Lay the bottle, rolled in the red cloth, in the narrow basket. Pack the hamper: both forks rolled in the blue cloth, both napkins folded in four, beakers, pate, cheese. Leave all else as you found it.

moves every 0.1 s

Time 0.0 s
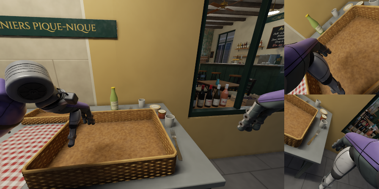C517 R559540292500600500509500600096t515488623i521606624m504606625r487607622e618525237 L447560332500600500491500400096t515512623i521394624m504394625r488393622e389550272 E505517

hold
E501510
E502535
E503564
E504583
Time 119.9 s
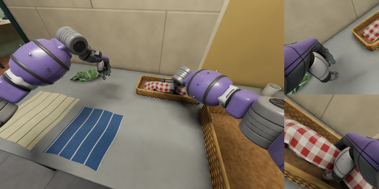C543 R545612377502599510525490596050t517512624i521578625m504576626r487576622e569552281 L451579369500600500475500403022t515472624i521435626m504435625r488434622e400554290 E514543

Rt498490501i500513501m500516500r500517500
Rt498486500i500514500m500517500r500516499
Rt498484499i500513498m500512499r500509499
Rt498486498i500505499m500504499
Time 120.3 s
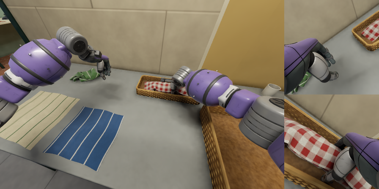C543 R545612378502599510525490596076t515503625i521593626m504594626r488593621e569552281 L451579369500600500475500403022t515472624i521435626m504435625r488434622e400554290 E514543

Ri500500499
R500502499t499494499i500498500m500499500
Rt500497499
Rt500498499
Rt500499499
Rt500499500
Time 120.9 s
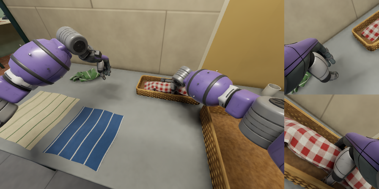C543 R545612377502600509525490596081t515498624i521593625m504594625r488594621e568552281 L451579369500600500475500403022t515472624i521435626m504435625r488434622e400554290 E514543

Rt500499500
Rt500499500
Rt500500501
hold
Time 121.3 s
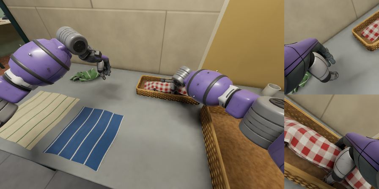C543 R545612377502600510525490596080t515499624i521593625m504594625r488594621e569552281 L451579369500600500475500403022t515472624i521435626m504435625r488434622e400554290 E514543

hold
Rt500500499
R500501500
R500493500t501501499e503493501
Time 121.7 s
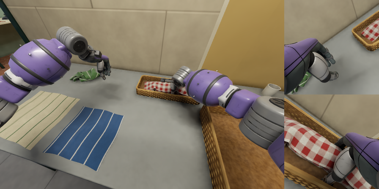C543 R545612377502600509525490596080t515499624i521593625m504594625r488594621e569552281 L451579369500600500475500403022t515472624i521435626m504435625r488434622e400554290 E514543

R500483500
R500476500
R500476500
R501476500
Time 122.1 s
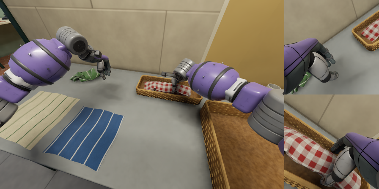C543 R545602377502599510525490596079t515500624i521593625m504594625r488594621e571547281 L451579369500600500475500403022t515472624i521435626m504435625r488434622e400554290 E514543

R501477500
R502477497
R504478493
R509478485499500500500e520486493
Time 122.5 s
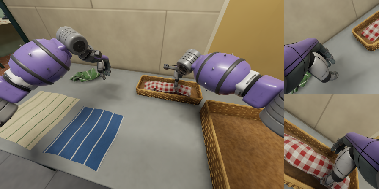C543 R546593375502599510525490596079t515500624i521593625m504594625r488594621e575543281 L451579369500600500475500403022t515472624i521435626m504435625r488434622e400554290 E514543

R513478478497500500500
R517479472497500501500
R518480470497500501500
R519479468497500501500
